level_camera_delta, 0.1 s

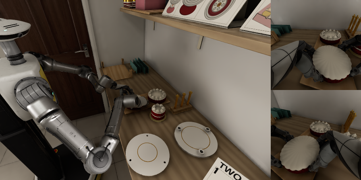R 2 664 743, -25 86 44, 87 1 49, 93, tips 10 -2 135, 23 109 135, 6 105 135, -11 103 131. L -71 664 830, 39 86 -33, -64 0 -77, 93, tips 10 2 134, 23 -108 135, 6 -105 135, -11 -102 131. Base. Camera 709, -1 58 82, 100 2 0

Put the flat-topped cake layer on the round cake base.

R498496502500499500484t499508501i502491502m500500500r500500500 L502496498500501500484t499497501i502506502m500500500 B500500500
